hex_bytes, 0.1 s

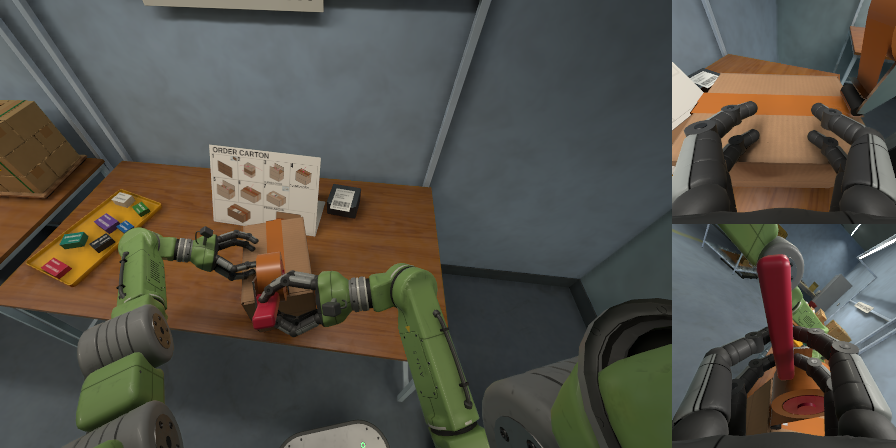R -120 499 226, -99 16 -4, -14 -64 76, 15, tips 18 -17 146, 18 14 146, -18 16 146, -18 -15 146. L -230 659 437, 90 41 17, 18 0 -98, 60, tips 18 38 146, 18 -38 146, -18 -38 146, -18 38 146. Base. Camera 890, 0 77 64, 100 0 0

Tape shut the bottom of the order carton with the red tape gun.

8287BA7FD7D77F6777FF680080080080080080080080080080080080080080080080080080085F800800800800800800800800800800800800800800800
